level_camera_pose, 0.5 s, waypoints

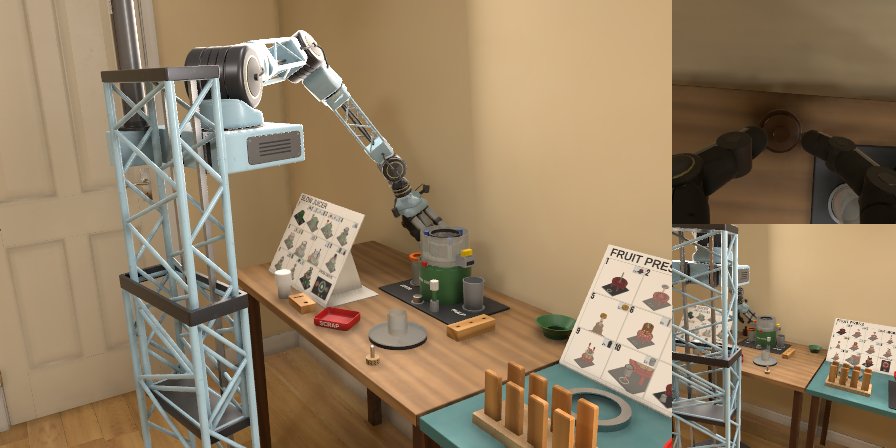R 269 586 2002, 38 91 15, 51 -6 -86, 29, tips 0 -27 175, 30 120 161, 0 26 176, -30 119 162. Camera 707, -1 25 97, 100 5 0
R567647750538591515551494414029t500500500i500500500m500500500r500500500

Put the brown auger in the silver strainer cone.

R568649751538591515550494414031t500499500i500505496m500500501r500506495
